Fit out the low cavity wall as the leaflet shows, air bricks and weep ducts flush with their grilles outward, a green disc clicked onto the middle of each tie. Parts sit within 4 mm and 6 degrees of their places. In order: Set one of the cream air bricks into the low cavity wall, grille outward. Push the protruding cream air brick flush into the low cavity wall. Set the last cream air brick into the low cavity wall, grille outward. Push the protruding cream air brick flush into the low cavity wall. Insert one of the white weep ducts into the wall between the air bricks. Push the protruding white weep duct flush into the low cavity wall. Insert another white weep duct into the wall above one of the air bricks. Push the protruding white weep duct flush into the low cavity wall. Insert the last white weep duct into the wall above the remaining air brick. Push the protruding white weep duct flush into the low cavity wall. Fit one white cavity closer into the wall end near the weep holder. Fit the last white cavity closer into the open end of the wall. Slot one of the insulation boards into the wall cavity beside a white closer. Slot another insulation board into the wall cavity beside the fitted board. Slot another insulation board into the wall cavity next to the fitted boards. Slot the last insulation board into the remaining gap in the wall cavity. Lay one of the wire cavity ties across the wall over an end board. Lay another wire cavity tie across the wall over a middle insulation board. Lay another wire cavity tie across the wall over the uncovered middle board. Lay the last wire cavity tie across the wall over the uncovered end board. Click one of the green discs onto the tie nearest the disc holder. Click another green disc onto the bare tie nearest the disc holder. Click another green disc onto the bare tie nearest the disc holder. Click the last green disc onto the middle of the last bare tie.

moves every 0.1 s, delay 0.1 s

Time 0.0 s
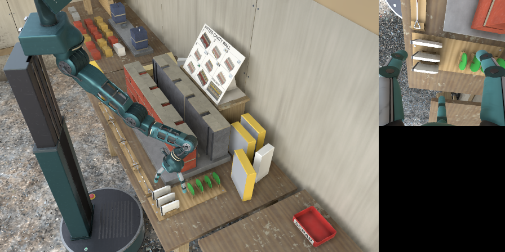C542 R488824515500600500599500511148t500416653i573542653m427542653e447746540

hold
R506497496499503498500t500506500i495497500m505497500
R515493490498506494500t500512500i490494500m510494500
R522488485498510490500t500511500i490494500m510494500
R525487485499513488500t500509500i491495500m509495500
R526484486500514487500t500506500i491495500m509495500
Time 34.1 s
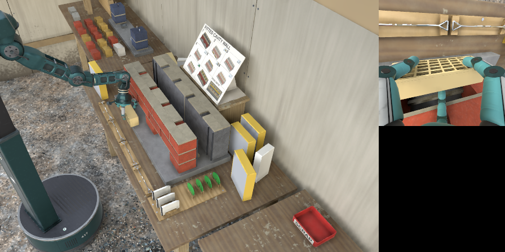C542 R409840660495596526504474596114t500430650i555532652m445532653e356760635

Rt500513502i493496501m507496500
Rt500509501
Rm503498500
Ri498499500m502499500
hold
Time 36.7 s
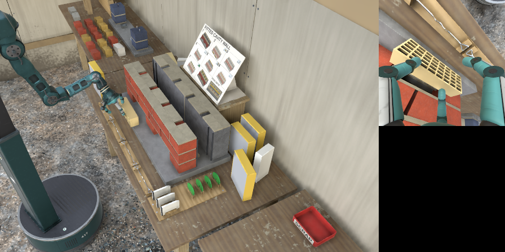C542 R398835655528594517433506574095t500444652i549528652m452528653e315784618

R492503496497485490500
R493503497497486491500
R494504498498489492500
R498514499499493495500
R503523501
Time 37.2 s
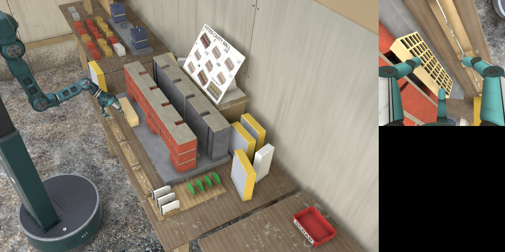C542 R395836654538590521420520557095t500444652i549528652m452528653e307786612

R509520504
R513509507
R514502507
R514500507
R514499507
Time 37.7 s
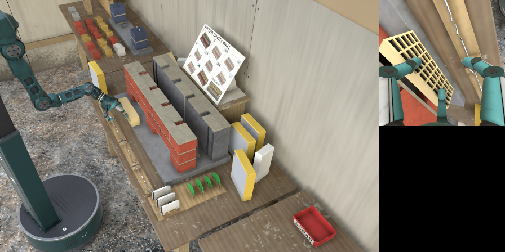C542 R399844656539590521419521555095t500444652i549528652m452528653e310785615

R514499506
R509500504
hold
hold
hold
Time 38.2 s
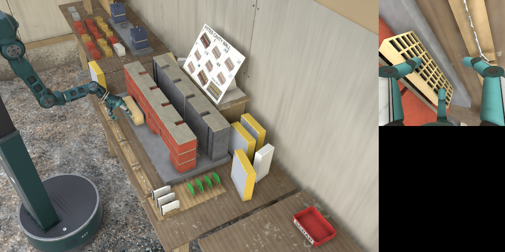C542 R405843659539590521419521555095t500444652i549528652m452528653e315784618

R504500501
R508500502
R511499503
R511500504
R511500505
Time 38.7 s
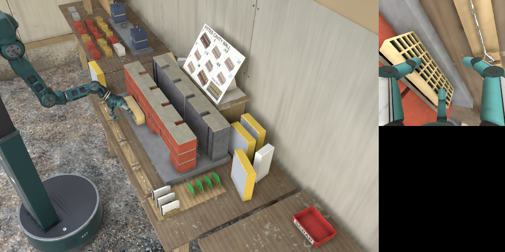C542 R407843659539590521420521555095t500444652i549528652m452528653e317784619

R509500505
R506500503
R502500502
hold
hold
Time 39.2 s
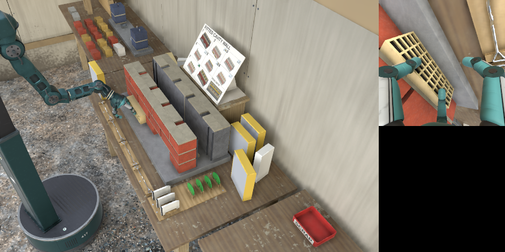C542 R411843661539590521419521555095t500444652i549528652m452528653e321783622

R505500502
R511500505
R515499508
R515500508
R515500508
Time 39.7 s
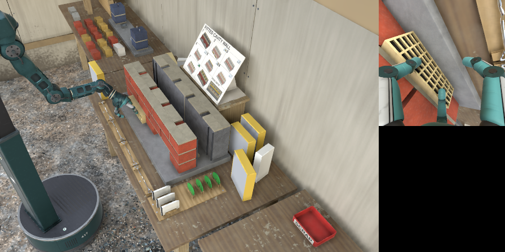C542 R415843663539590521419521555095t500444652i549528652m452528653e326780625

R513500507
R508499504
hold
Rt500500501
hold
R498499499t500497500i502501500m498501500
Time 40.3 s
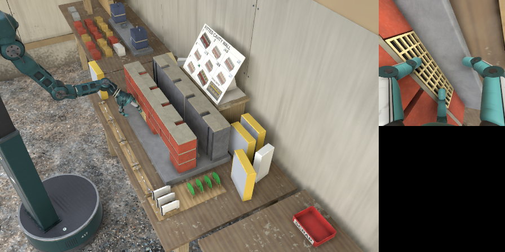C542 R420843666539590521420521555095t500445653i549528652m452528653e330779627

R486495494t500496500
R473488490499500501500m498501500
R465477496497497503500t500499500
R464468507496494506500
R467462518495492508500
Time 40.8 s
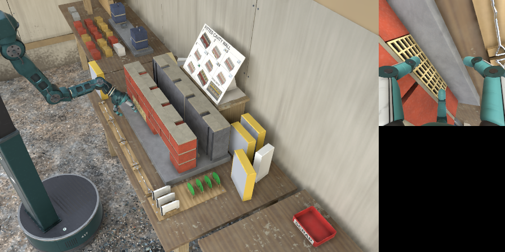C542 R409836664536591520418521553100t500441653i550529653m450529653e320783622

R471461526495490510500
R475460533494488511500
R476461536494487512500
R476462539494487512500
R477464541494486511500
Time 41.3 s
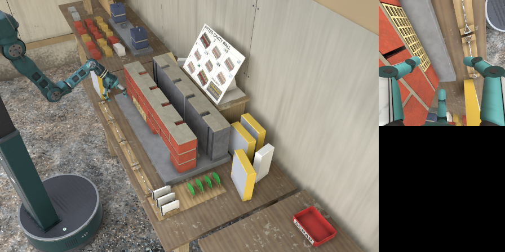C542 R393817678516598516407510534100t500441653i550529652m450529653e324780632

R477466543493486511500
R478468544493485511500
R479469545493485511500
R479470545493485510500
R478470546493485510500
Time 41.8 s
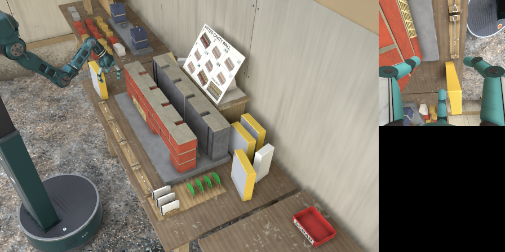C542 R381800700494600504401494509100t500441653i550529652m450529653e332767653

R478471546494485509500
R478472546494485509500
R477473545494485508500
R475472545494485508500
R474473543494485507500
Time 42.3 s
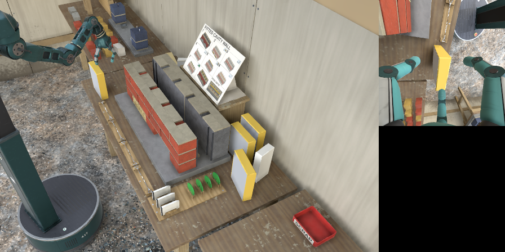C542 R370786721481598490403479486100t500441653i550529652m450529653e334749670

R474475536495486506500
R476479527496489506500
R485488515498494504500
hold
hold
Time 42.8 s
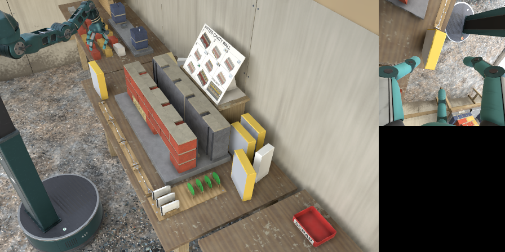C542 R357775737474594476411467468100t500441653i550529652m450529653e332723685

R502500499501500500500
hold
hold
R499501500
B506500501
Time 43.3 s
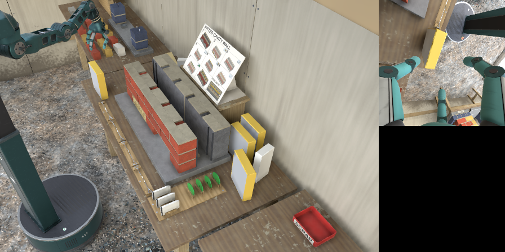C542 R358775737474594477411468468100t500441653i550529652m450529653e332724684

B517500504
B530500507
B541500509
B551501511
B559501513
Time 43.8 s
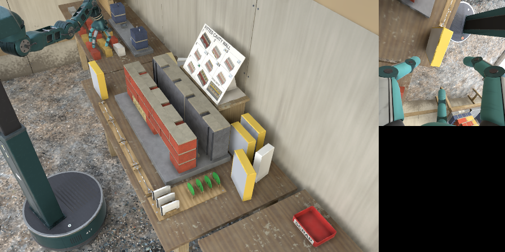C542 R363774748475594477412468466100t500441653i550529652m450529653e341724697

B565501514
B567501513
B568501514
B566501513
B562501513
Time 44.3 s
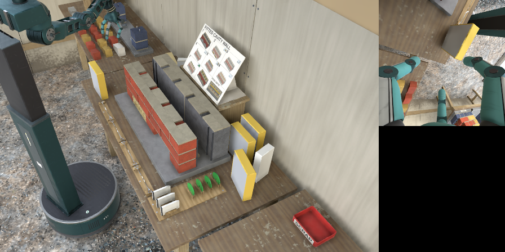C542 R378775778476594475414468461100t500441653i550529652m450529653e358724726

B555501512
B547500509
B537500507
B525500506
B512500504
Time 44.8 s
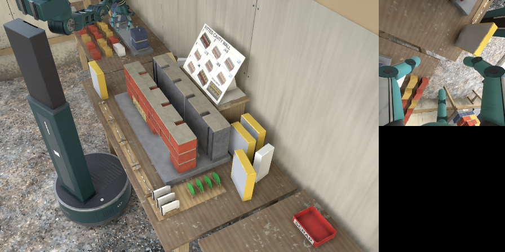C542 R388775799477594474415467459100t500441653i550529652m450529653e368724743

B506500495
B510500482
B520499465
R505502501 B530499450
B538498439
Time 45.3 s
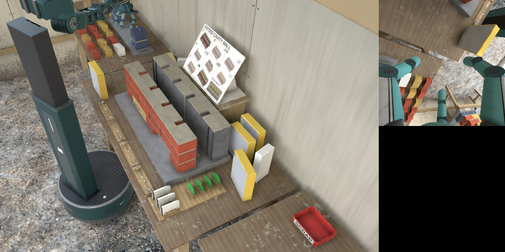C542 R400774801476594476412469464100t500441653i550529652m450529653e381724748

B543498431
B546497426
R500498498 B545497426
B542497431
B537498440
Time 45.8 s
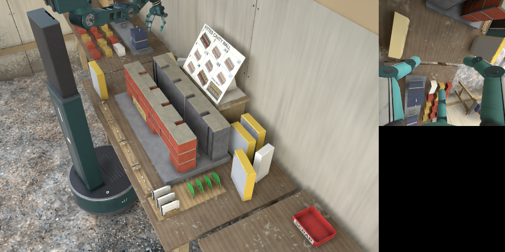C542 R453775796470594482406467487100t500441653i550529652m450529653e421724749

B530498452
B521499466
R496499500 B511499482
hold
R494497500
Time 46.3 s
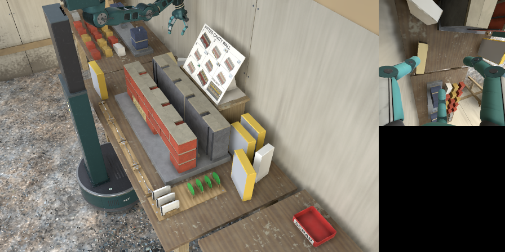C542 R480775788467594487406467499100t500441653i550529652m450529653e437724747

hold
hold
hold
hold
hold
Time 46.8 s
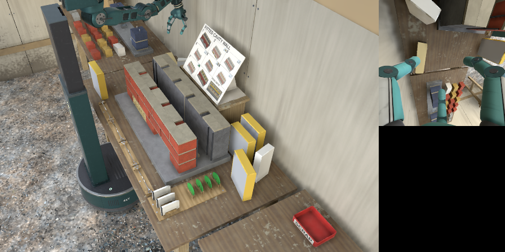C542 R478775789468594487405468499100t500441653i550529652m450529653e437724747

hold
hold
hold
R501501500 B500500500
R501505500e500504500
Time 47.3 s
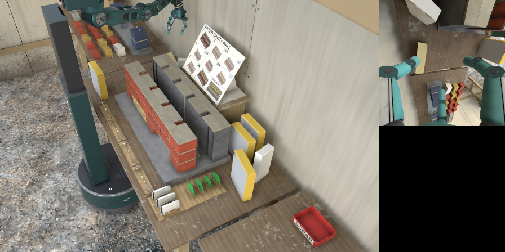C542 R478775788468594487405468499100t500441653i550529652m450529653e437724747

R500511500e500511500
R499518500e500518500
R499523500e500522500
R500527500e500523500
R501525500e500522500
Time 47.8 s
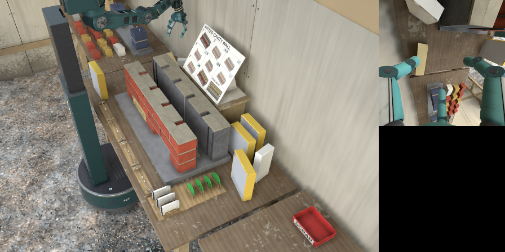C542 R478782788468594487405468499100t500441653i550529652m450529653e436730747

R501521500e500521500
R500519500e500521500
R500520500e500521500
R500522500e500522500
R500522500e500522500
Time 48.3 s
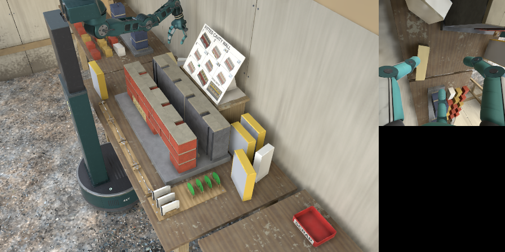C542 R478795788468594487405468499100t500441653i550529652m450529653e437744747

R500521500e500521500
R500520500e500520500
R500519500e500520500
R500515500e500519500
R500509500e501514501
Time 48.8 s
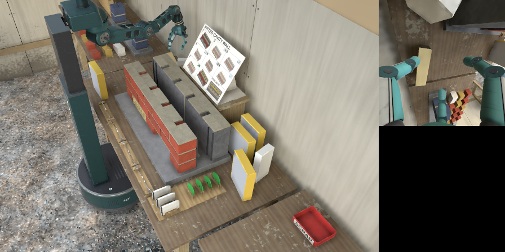C542 R478806788468594487405468499100t500441653i550529652m450529653e436755747

hold
hold
hold
hold
hold
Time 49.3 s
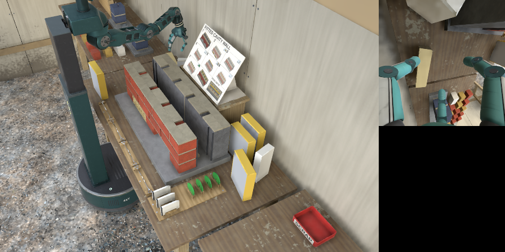C542 R478807788468594487405468499100t500441653i550529652m450529653e437756747

R496511511502498498500
R492522522505497496500
R488530530510494494500
R487530532513492491500
R487530531515491490500
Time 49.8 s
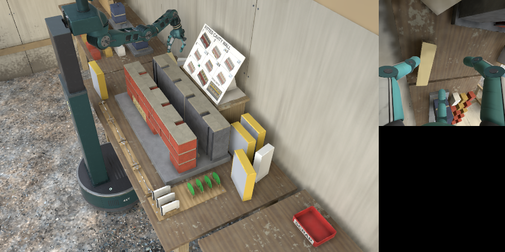C542 R475816798475597494404474490100t500441653i550529652m450529653e431766748

R488527529515491489500
R489528529515491490500
R488531531514492491500
R490531526510494493500
R493528517507496495500
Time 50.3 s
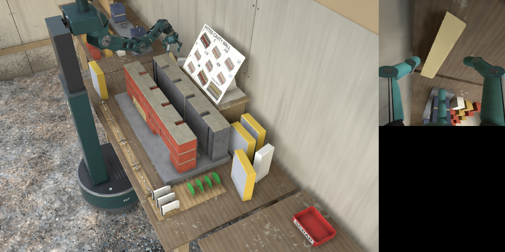C542 R469831814491598516404496471100t500441653i550529652m450529653e421781745

R497517509
hold
hold
R500500499
R500502499
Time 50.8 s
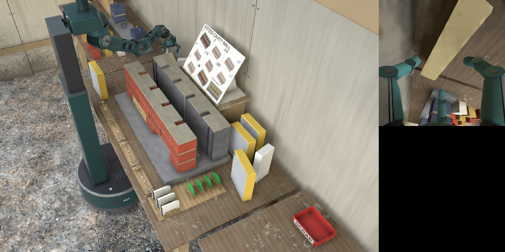C542 R468837818493598520405500469100t500441653i550529652m450529653e419782745

R501511500
R502522500
R501527499
R501525500500500499500
R500520500
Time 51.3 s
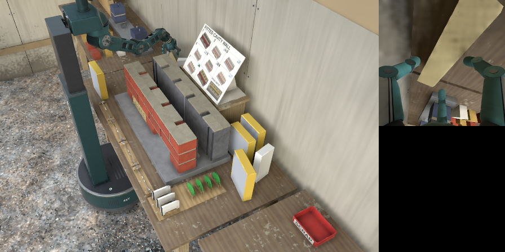C542 R468846817493598520405500469100t500441653i550529652m450529653e420781746

R500514500
R500508500
hold
hold
hold
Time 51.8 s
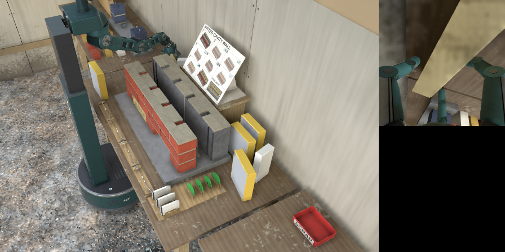C542 R468851818494598520405501469100t500441653i550529652m450529653e421779747

Rt500512500i492495500m508495500
Rt500516500i488493500m512493500
Rm510494500
hold
Rt500505499i496498500m504498500
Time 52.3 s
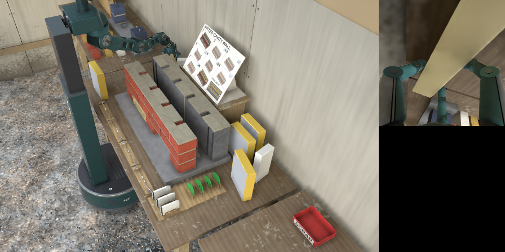C542 R468851818494598520405501469076t500455653i540523653m460523653e421779747

Rt500508498i494497499m505497499
Rt500511498i493496499m506496499
Rt500513498i492495499m507496499
Rt500514498i491495499m508495499
Rt500515497m509495498
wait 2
R500489500
R500477500
R500468500500501500500
R499464499500503501500
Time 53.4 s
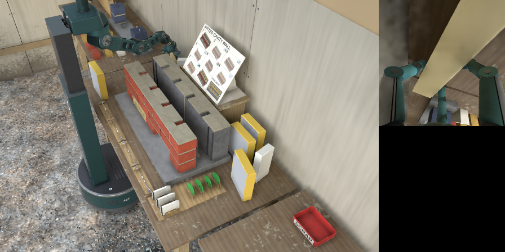C542 R469845818494598520405501469073t500456653i539523653m461522652e420782745

R500460499500505501500
R500462499499506501500
R500475500499504500500
R500490500
hold
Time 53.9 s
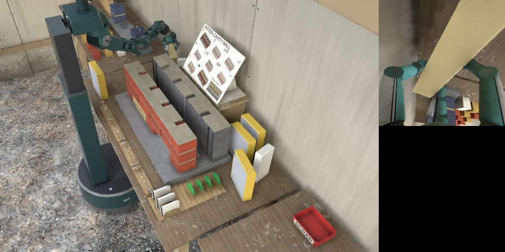C542 R468829817495598520403500476073t500456653i539523653m461522652e419781746

hold
R501479499499504500500
R501457497499508500500
R502442497498510500500
R502442494497510500500
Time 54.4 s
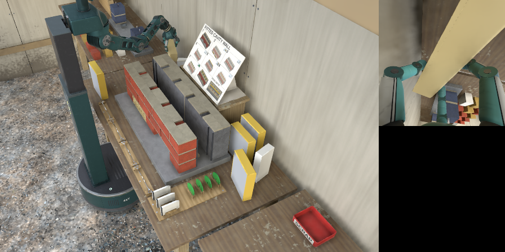C542 R469815816497598519401499485073t500456653i539523653m461522652e420776749

R503440493497510499500
R504442492497510498500
R505442490496510498500
R506443488496509498500
R507444486496509497500
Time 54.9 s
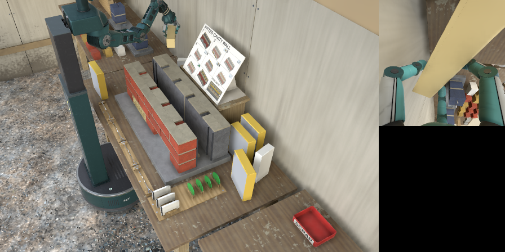C542 R471788812502599514400502502073t500456653i539523653m461522652e422765754

R509444484495510497500
R510445481495510496500
R511447479496510496500
R512449477496509495500
R514449475495509495500
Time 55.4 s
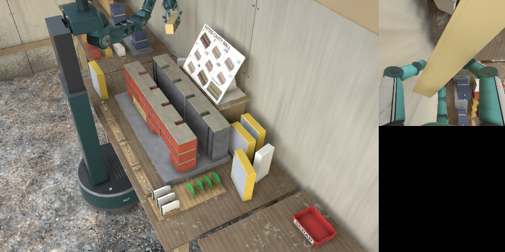C542 R477757802511599505403510520073t500456653i539523653m461522652e426743758

R515451472495510495500
R516453469495510494500
R518457466496509493500
R519459464496509493500
R519462462496510493500
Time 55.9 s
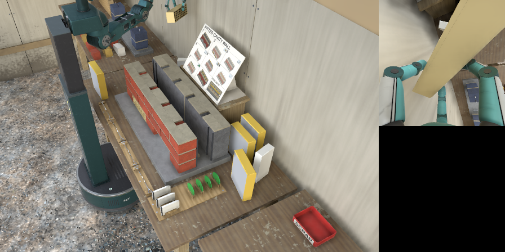C542 R485736787521598496408521534073t500456653i539523653m461522652e430730757

R519464459496510493500
R517467456497509493500
R516469453497509492500
R515474451497510492500
R514477450497510492500
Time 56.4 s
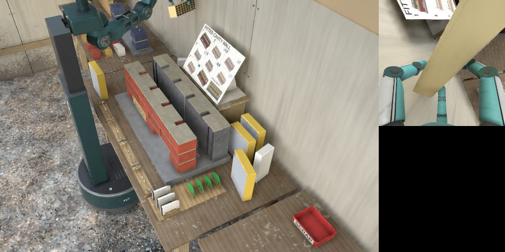C542 R496717762533593486420536549073t500456653i539523653m461522652e438723750

R513480448498509492500
R512483446499509492500
R510487445499510492500
R509490444499510492500
R508494443500510492500
